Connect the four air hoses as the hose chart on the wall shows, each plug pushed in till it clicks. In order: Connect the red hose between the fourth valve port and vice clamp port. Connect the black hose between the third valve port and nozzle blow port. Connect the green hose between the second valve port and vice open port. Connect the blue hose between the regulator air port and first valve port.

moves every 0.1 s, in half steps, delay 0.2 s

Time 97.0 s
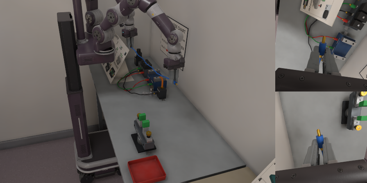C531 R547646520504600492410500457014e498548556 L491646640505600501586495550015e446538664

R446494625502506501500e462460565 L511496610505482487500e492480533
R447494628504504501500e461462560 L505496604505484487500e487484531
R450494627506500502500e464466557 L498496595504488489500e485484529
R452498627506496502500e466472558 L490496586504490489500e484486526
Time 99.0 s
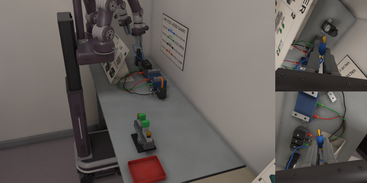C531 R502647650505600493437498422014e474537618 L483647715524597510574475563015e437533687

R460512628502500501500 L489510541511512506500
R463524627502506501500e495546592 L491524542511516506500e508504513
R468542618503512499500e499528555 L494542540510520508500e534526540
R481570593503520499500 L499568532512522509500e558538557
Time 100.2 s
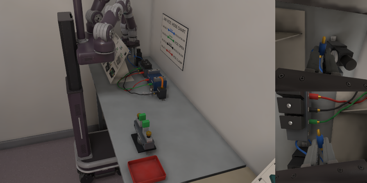C531 R495694695505599490414499450014e477584659 L482695730508598516598489518015e473569716

R501552498 L495550492491504514500
R501528498 L498526495495502507500
R499510497 L498510495
hold
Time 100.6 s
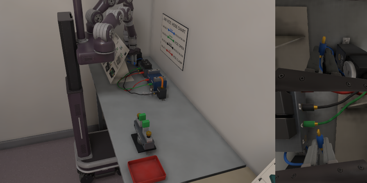C531 R495706696505599490412500453014e478595660 L481706730499599510599500514015e479579721

hold
hold
hold
hold
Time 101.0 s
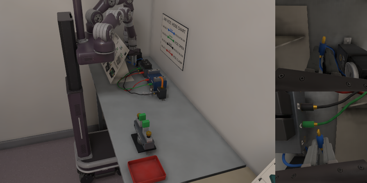C531 R495706696505599491412500453014e478595660 L481707729499599510599500514015e479580721

R501500496 L499498496
hold
hold
hold
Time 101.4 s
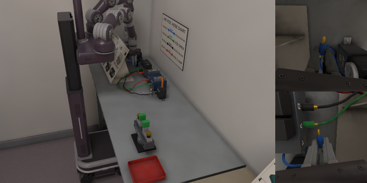C531 R495707695505599491412500453014e478595660 L481707729499599510599500514015e479580721

R499498497500484500500 L503498497498518499500
R499498497500464500500 L508498496497540497500
R499498497502442501500 L511498493498560493500
R499498497502428501500 L510498491497572490500
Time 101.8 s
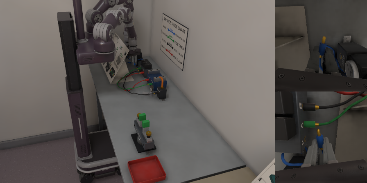C531 R496707695506599492421500438014e478595660 L482707729502600509600498495015e478580721

R499498497502418501500 L510498489495582490500
R499498497501414498500 L511500487493586489500
R499500497501412498500 L508502484493588489500
R499504496499414497500 L503506480493588491500
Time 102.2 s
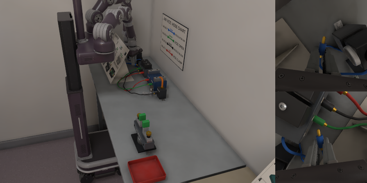C531 R495707695509600497470500405014e477593660 L485707727512599500580490441015e475580723

R499512497501424498500 L500514481495578492500
R497520497501438498500 L500520483494564494500
R498524495501456498500 L498524487495546496500
R499524497501470498500 L497524490499532497500
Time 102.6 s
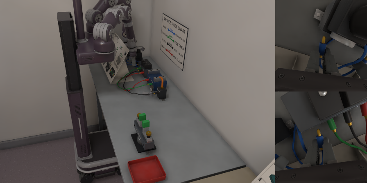C531 R495710695510600502516500401014e477593660 L485710724515598489543484411015e475583728

R499516497501484498500 L498516495501516498500
R499504497
L497498497
L497498497500500500500
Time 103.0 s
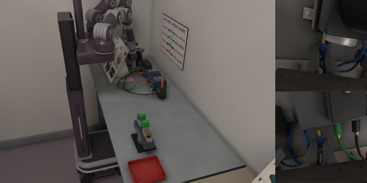C531 R496713695511599503530500405014e477596660 L485713723514598486530483406015e476587729

hold
hold
hold
hold
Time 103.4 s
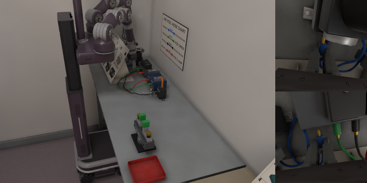C531 R495713695511599503530500405014e477596660 L485714723514598486530482406015e475587729

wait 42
R503498499500498500500 L503498499
R506496500 L507496498
R506496500499498502500 L507496498
R504498499
R504498501 L503498499
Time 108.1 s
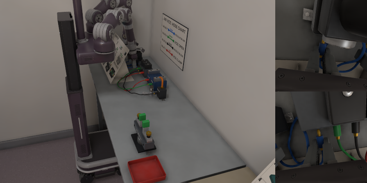C531 R497713695510599503531500405014e478596660 L486713723514598486530482406015e476587729

R506498502 L506498500
R508498501 L508498501
R510498502 L508498501
R510496502 L510498502
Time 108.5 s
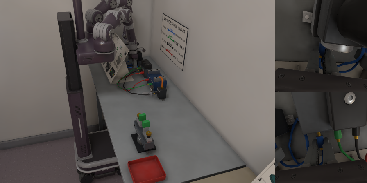C531 R498713696509600503531500405014e479597660 L488713724514598486530482406015e477587729

R510496502 L510498502
hold
hold
hold
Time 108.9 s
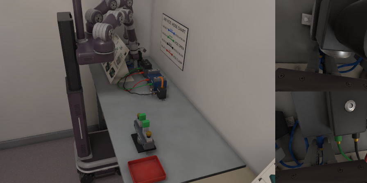C531 R499713696509600503532500405014e480598660 L489713724514598486529482406015e478587729

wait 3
R508498503 L506498502
R509498503 L508498501
R511498504 L514498503
R515498505501500498500 L519498505501498496500
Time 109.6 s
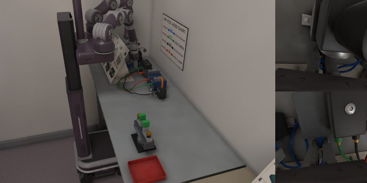C531 R500713696509600502531500405014e480598660 L489713724513598486530482406015e478587729

R523498508495500496500 L527498508496500494500
R530498511490500492500 L531498509489500494500
R532498512488500491500 L533498510486500491500
R528498510490500492500 L532498512486500491500
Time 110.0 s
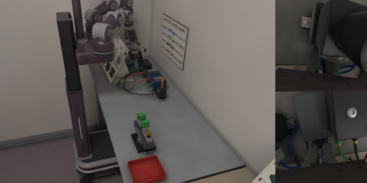C531 R501713697510599497531494405014e481601660 L490713724514597482530478407015e479588730

R528498510496500494500
hold
L524498509501498496500
hold
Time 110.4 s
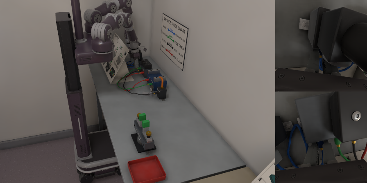C531 R501713697512599491531488406014e480604661 L491713724517595475529471409015e478590733

R526498510 L523498508
R515498505 L513498505
R504498501 L504498501
R500498500 L500498500
R500498500501500498516 L498498499501500498516
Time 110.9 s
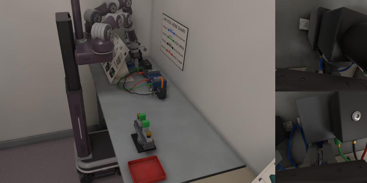C531 R501713697512599491531488406014e479603661 L491713724517595475529471409015e477589733

hold
R501498498
hold
R495494496 L495494496
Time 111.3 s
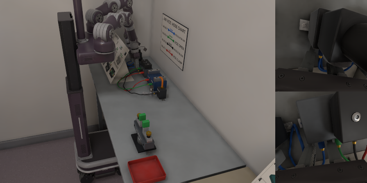C531 R502713697513599492530488406030e479602661 L492714724518595475529471409031e477589734

R491478495 L491478495
R488460493 L487460495
R483438494 L482440496
R479428493 L479430494
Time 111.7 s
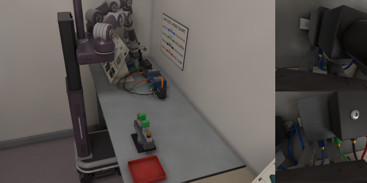C531 R500711697513599492531488406030e478598661 L491711724518595475529471409031e475585734

R481432493 L479434494
R486448493 L483448494
R491470495 L491470495
R497488497
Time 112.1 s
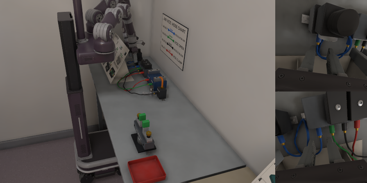C531 R497698696514599492531488406030e475585659 L487698724519595476529471409031e471572732

hold
hold
hold
hold
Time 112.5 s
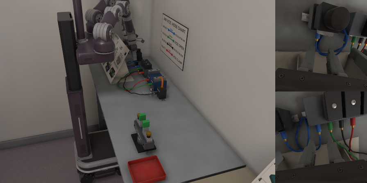C531 R496695696513599492531488406030e475584659 L486695724518595475529471409031e470571732

L498496495
R497498497 L498496495
L497498497
hold
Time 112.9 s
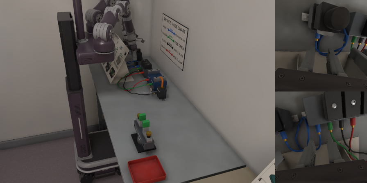C531 R496695695513599492531488406030e475584659 L486695724518595475529471409031e470571732

hold
hold
R507480488 L506478489499506497500
R514460478501500498503 L512456483496514492503
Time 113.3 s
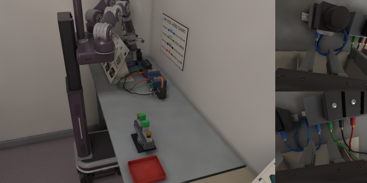C531 R496695695513599492531488406030e475584659 L486695724518595475528471409031e470571732

R525440466 L520432475494524487500
R530430458 L525420466491530484500
R535424449 L527410461490536481500
R538422441498500499504 L525408456489542479504
